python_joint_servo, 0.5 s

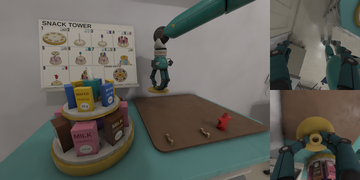R joints 105 82 -108 89 -72 70 28, 492 -415 136, 0 -1 -100, -99 11 0, 25, tips 0 -21 145, 12 21 146, -12 21 146. L joints 93 102 -52 126 -60 101 -38, 312 325 322, 0 0 -100, 0 -100 0, 126, tips 0 75 145, 12 -74 147, -12 -74 147. Torso joints 470. Base. Head -35 18. Camera 184 -53 265, 78 -54 -31, -57 -82 0
right.servo_j([1.841, 1.427, -1.884, 1.545, -1.258, 1.214, 0.495])
right.gripper.move(0.025)
right.move_thumb(0.000, -0.021, 0.145)
right.move_index(0.012, 0.021, 0.146)
right.move_middle(-0.012, 0.021, 0.146)
left.servo_j([1.621, 1.789, -0.907, 2.201, -1.055, 1.765, -0.671])
left.gripper.move(0.126)
left.move_thumb(0.000, 0.075, 0.145)
left.move_index(0.012, -0.074, 0.147)
left.move_middle(-0.012, -0.074, 0.147)
torso.move(0.470)
base.move(0.000, 0.000, 0.000)
head.move(-0.607, 0.314)

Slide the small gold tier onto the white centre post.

right.servo_j([2.029, 1.380, -1.845, 1.714, -1.218, 1.345, 0.747])
right.gripper.move(0.010)
right.move_thumb(0.000, -0.012, 0.142)
right.move_index(0.012, 0.013, 0.144)
right.move_middle(-0.012, 0.013, 0.144)
left.servo_j([1.623, 1.791, -0.905, 2.202, -1.053, 1.766, -0.670])
head.move(-0.605, 0.314)
